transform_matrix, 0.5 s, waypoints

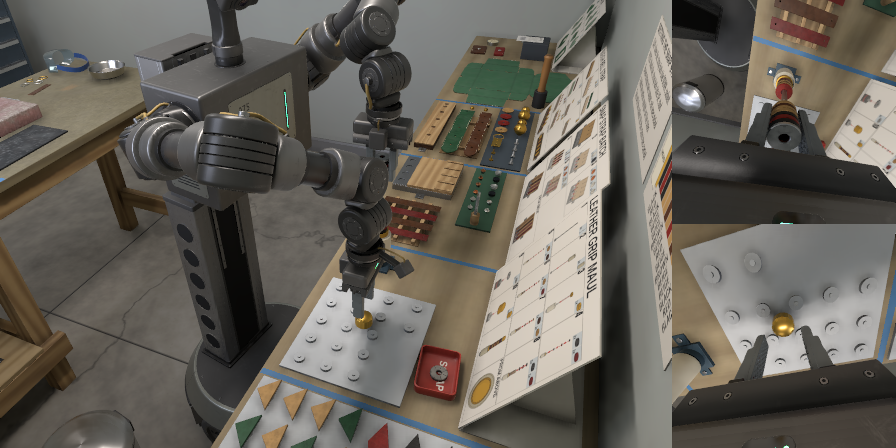R 498 -179 61, -1 0 -100, 17 -98 0, 46. L 432 7 245, 0 0 -100, 98 22 0, 33. Base. Camera 852 -794 787, -45 66 -60, 84 54 -3
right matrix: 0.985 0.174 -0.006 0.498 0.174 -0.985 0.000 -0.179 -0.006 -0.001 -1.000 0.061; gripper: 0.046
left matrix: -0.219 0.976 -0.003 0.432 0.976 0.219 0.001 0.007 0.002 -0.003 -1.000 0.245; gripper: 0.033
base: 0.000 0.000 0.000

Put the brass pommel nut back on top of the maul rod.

right matrix: 0.985 0.172 -0.005 0.498 0.172 -0.985 0.000 -0.177 -0.005 0.000 -1.000 0.019
left matrix: -0.219 0.976 -0.002 0.432 0.976 0.219 0.001 0.007 0.001 -0.002 -1.000 0.226; gripper: 0.000
